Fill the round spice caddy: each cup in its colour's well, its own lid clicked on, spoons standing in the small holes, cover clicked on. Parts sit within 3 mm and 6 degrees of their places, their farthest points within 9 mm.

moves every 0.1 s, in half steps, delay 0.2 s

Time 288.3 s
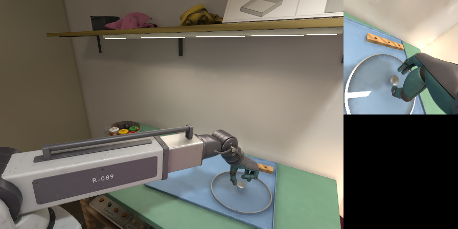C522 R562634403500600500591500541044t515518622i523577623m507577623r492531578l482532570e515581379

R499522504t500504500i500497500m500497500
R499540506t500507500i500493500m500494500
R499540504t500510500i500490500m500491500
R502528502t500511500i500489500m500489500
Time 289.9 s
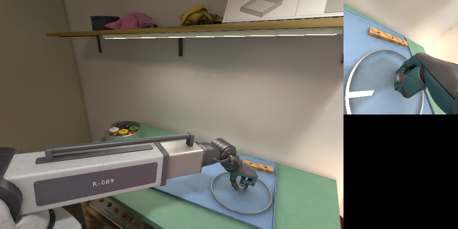C522 R562642404500600500591500541017t514532621i524563623m505564622r492529571l484530561e515588379

Rt505528487r500499496l500501498
hold
Rr500500496
hold
R500498502
hold
R500488502
R500470502
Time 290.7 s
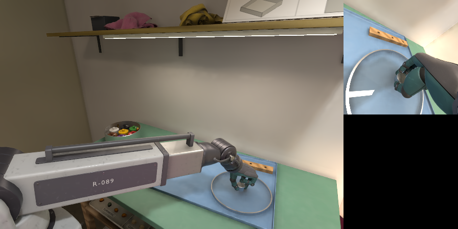C522 R562642404500600500591500541017t514532621i525563623m505564622r492528565l483531557e515588379

R488446510
R469424527
R443420549
R419434569
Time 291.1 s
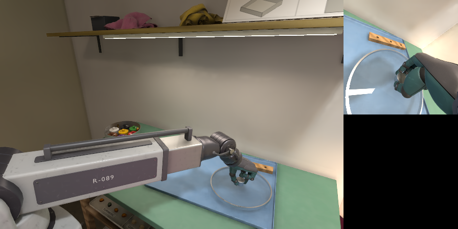C522 R560634405500600500591500541016t515532621i525563623m505564621r492528565l483531557e515583379

R402458582
R397476587
R393486589
R395492589
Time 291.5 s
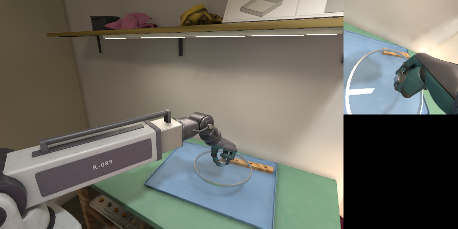C522 R546623417500600500591500541016t515532621i525562623m505564621r492528565l483531557e501572389

R393494591
R395494589
R395494589
R395494589t505529486i496483495m501487495r500501498l501500500
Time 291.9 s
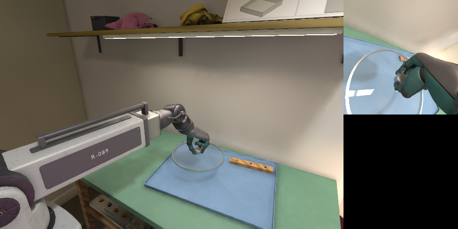C522 R521621437501600500591499541016t515532621i525562623m505564621r492528565l483531557e482571403

R395494589
R393494589
R395494589
R397494587
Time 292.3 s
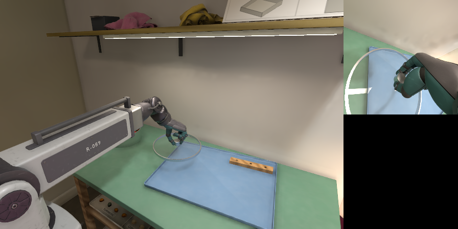C522 R499620456501600500591499541017t515531621i523563623m506564622r492529564l483531556e464570418

R397492587
R395492589
R395492589
R397494587
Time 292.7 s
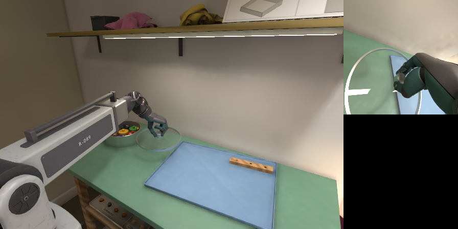C522 R477618474501600500591499541017t515531621i523563623m507564622r493529564l483531556e447569434

R395494587
R397494587
R397494587
R397494587
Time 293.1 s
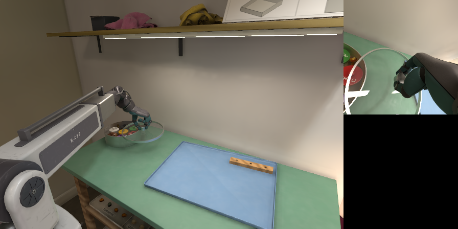C522 R455617492501600500591499541017t515531621i523563623m507564622r493529564l483531556e429568451

R397496587
R400502584
R416510571
R443520547
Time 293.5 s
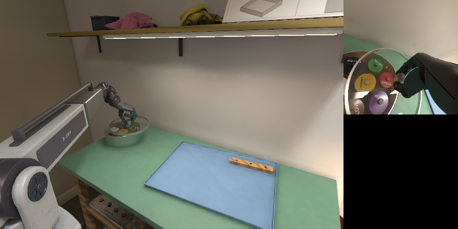C522 R433616510501600500591499541017t515531621i523563623m507564622r493529564l483531556e411567469

R471520525
R492510509t504529486m499488495
hold
R502498498502500502500
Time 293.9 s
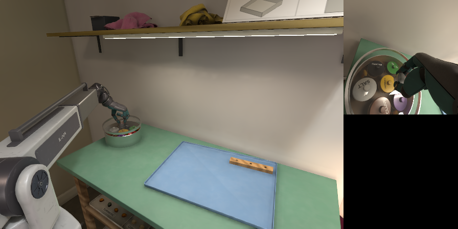C522 R422620519501600500591499541017t515531621i523563623m507564622r493529564l483531556e400570480

hold
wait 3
R504498499
hold
R504498499
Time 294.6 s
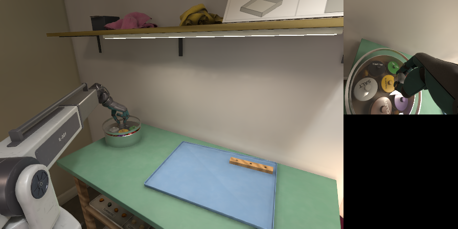C522 R422620519500600500591500541017t515531621i523563623m506564622r493529564l483531556e400570480

hold
hold
R502500502492500497500
R501504506487500496500
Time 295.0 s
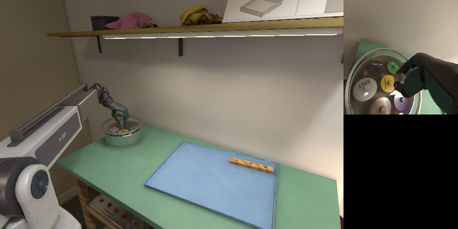C522 R423620519500600500591500541017t515531621i523563623m506564622r493529564l483531556e400570479

R501510506489500496500
R502516502
R502520498
R502520498
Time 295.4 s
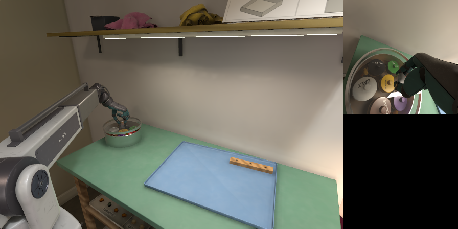C522 R423622520503600494591500541017t515531621i523563623m506564622r493529564l483531556e399571483

R502518500
R502518500
R502518500
R502520500
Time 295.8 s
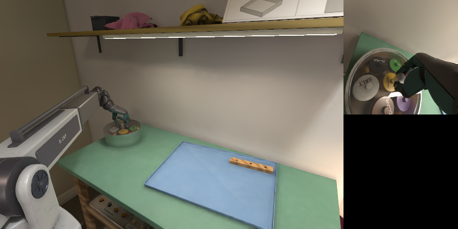C522 R423626520503600494591500541017t515531621i523563623m506564622r493529564l483531556e399575483

R502522500
R502528500t503528487
R504530501t504528487i498483495m499486494
hold
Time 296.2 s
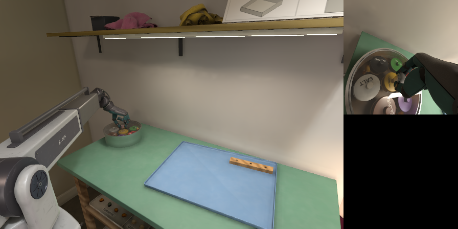C522 R423628520503600495591500541017t515532621i523564623m506564622r493529564l483531556e399576484

hold
R502516500
R502504498
R502498498
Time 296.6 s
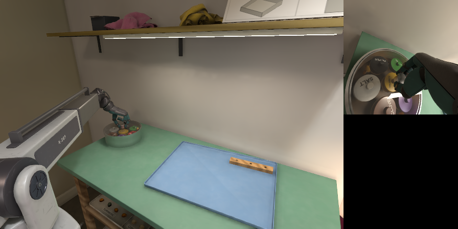C522 R423628520503600495591500541017t515531621i523563623m505563622r493529564l483531556e399577484

R502492498
R502490498
hold
hold
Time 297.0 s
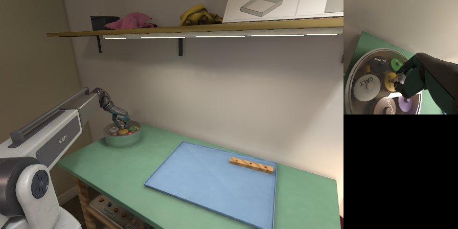C522 R423628520503600494591500541017t515531621i523563623m505563622r493529564l483531556e399576483

R502494498t502515495i499492498m501493497r500500499
R502496498t499500500i499500500m500500499r500500501
Rt500499500i500501500m500501500r499500500
R502498498r500500499
Rt500500499i500500499m500501500r500500499
R502498500i500501500
R502496500t500496499i500505500m500505500r500500501l500500501
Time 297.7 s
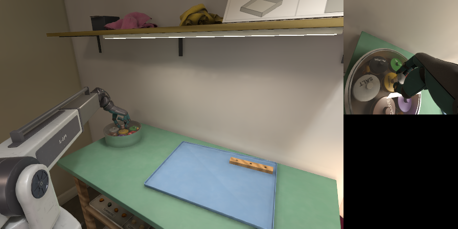C522 R423627520503600494591500541022t515528621i523565623m505565622r492529565l483531557e399576483

R502492498t500492500i500510500m500509500r499500503l499500505
R501476496t500488501i500511500m501511501r499502509l500499507
R500454490t500492501i500507500l499501507
R499428471t500497500m501503500r499501506l500501505
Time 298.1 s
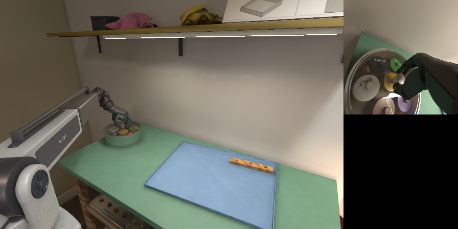C522 R423627520503600494591500541030t515524621i524570623m505570622r493529566l483531558e399575483

R500412453t500501500r500500504
R499408439r500501504l500501506
R497416435r500501503
R498438445m500501500
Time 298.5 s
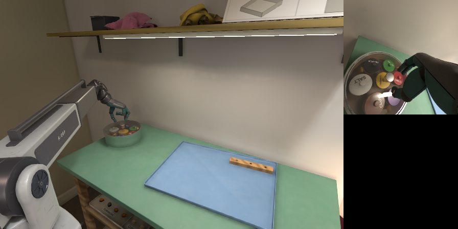C522 R422613514503600494591500541044t515518621i524577623m506577623r491530575l482531565e399564478

R500464464l500501502
R501484482
hold
hold
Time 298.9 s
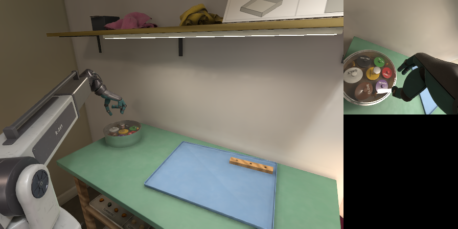C522 R421600503503600494591500541043t515518622i524577623m506577622r491531578l482532570e398553467

R504500501
hold
hold
hold
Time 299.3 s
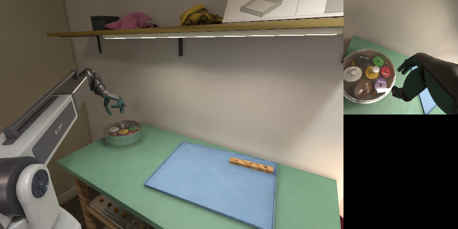C522 R421599502503600494591500541044t515518622i524577623m506577622r491531578l482532570e398552466

hold
hold
hold
hold
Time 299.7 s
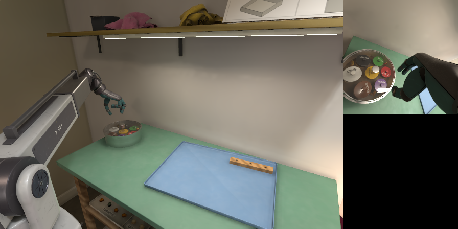C522 R421599502503600494591500541044t515518622i524577623m506577622r491531578l482532570e398552466

done
